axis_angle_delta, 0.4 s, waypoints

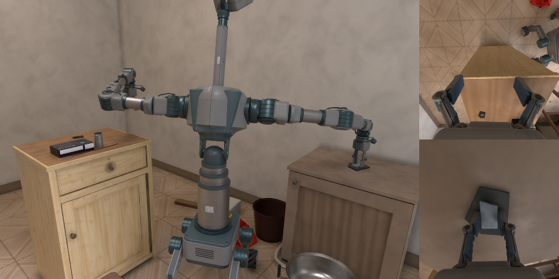R 409 -732 663, 0 -1 -100, -76 -65 0, 35. L 333 621 905, 0 0 -100, -49 -87 0, 96. Base. Camera -1252 -307 1234, 93 25 -28, 26 -97 1

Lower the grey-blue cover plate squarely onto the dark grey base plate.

right position: 0.0 0.0 0.1; rotation: -0.37 0.92 0.08 0.5; gripper: 5.3
left position: 0.1 -0.1 0.1; rotation: -0.56 -0.12 0.82 0.2
base: 0.0 0.0 0.1
